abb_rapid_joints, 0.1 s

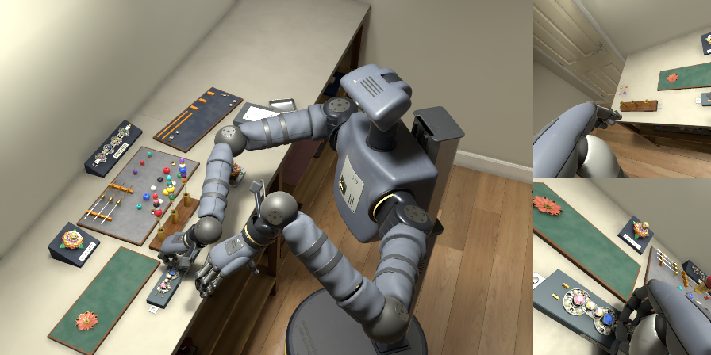R joints 84 9 -96 77 48 -94 109, 622 -32 28, 3 -2 -100, 79 -61 4, 0, tips 18 35 106, 19 56 108, 7 44 67, -10 41 60, -22 41 54. L joints 109 56 -66 98 81 -100 38, 531 301 374, 0 0 -100, -100 0 0, 96, tips 15 12 123, 21 -106 124, 4 -106 125, -13 -107 122, -28 -104 102. Torso joints 656. Base. Camera 676 1073 1420, -20 -69 -69, -96 27 1
T_ROB_R: MoveAbsJ [83.6,8.7,-96.5,77.1,48.3,-93.7,108.6], vmax, fine, tool0;
T_ROB_R: g_MoveTo 0.3;
T_ROB_R: Set_thumb [17.5,34.5,106.0];
T_ROB_R: Set_index [18.5,56.1,108.1];
T_ROB_R: Set_middle [6.7,43.5,67.2];
T_ROB_R: Set_ring [-10.0,41.2,59.6];
T_ROB_R: Set_little [-21.8,40.8,54.4];
T_ROB_L: MoveAbsJ [109.0,56.4,-66.4,97.5,81.3,-99.6,38.4], vmax, fine, tool0;
T_ROB_L: g_MoveTo 96.0;
T_ROB_L: Set_thumb [15.1,12.0,123.1];
T_ROB_L: Set_index [21.1,-105.7,124.2];
T_ROB_L: Set_middle [4.0,-106.2,125.3];
T_ROB_L: Set_ring [-12.5,-106.9,121.5];
T_ROB_L: Set_little [-28.1,-104.4,102.2];
Set_torso [656.4];
Set_base [0.0,0.0,0.0];

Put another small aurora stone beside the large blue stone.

T_ROB_R: g_MoveTo 0.1;
T_ROB_R: Set_thumb [17.6,35.5,106.0];
T_ROB_R: Set_index [18.5,55.1,108.1];
T_ROB_R: Set_middle [6.6,43.6,66.8];
T_ROB_R: Set_ring [-10.2,41.4,59.2];
T_ROB_R: Set_little [-21.5,40.8,54.0];
Set_base [-0.3,0.0,0.0];
